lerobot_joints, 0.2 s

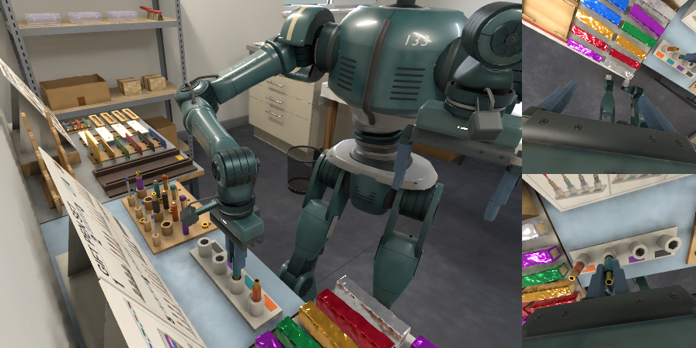R joints 67 26 -81 89 -111 88 -103, 476 -94 878, 0 0 -100, -26 -96 0, 15. L joints 107 54 -91 121 -75 96 -112, 371 200 1101, 0 0 -100, 0 -100 0, 110. Torso joints 439. Base. Camera 837 224 1355, -70 -51 -51, -60 80 2
{"right_j1.pos": 66.7, "right_j2.pos": 26.0, "right_j3.pos": -81.0, "right_j4.pos": 88.7, "right_j5.pos": -111.1, "right_j6.pos": 88.0, "right_j7.pos": -103.2, "right_grip.pos": 14, "left_j1.pos": 107.3, "left_j2.pos": 54.0, "left_j3.pos": -90.9, "left_j4.pos": 120.8, "left_j5.pos": -74.5, "left_j6.pos": 96.0, "left_j7.pos": -112.4, "left_grip.pos": 100, "t1.pos": 439.0, "forward.pos": 0.0, "left.pos": 0.0, "turn_left.pos": 0.0}

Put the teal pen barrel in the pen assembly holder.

{"right_j1.pos": 65.2, "right_j2.pos": 25.7, "right_j3.pos": -82.0, "right_j4.pos": 87.4, "right_j5.pos": -112.5, "right_j6.pos": 85.9, "right_j7.pos": -103.7, "right_grip.pos": 0, "left_j1.pos": 107.3, "left_j2.pos": 54.0, "left_j3.pos": -90.9, "left_j4.pos": 120.7, "left_j5.pos": -74.5, "left_j6.pos": 96.0, "left_j7.pos": -112.4, "left_grip.pos": 100, "t1.pos": 439.0, "forward.pos": 0.0, "left.pos": 0.0, "turn_left.pos": 0.0}
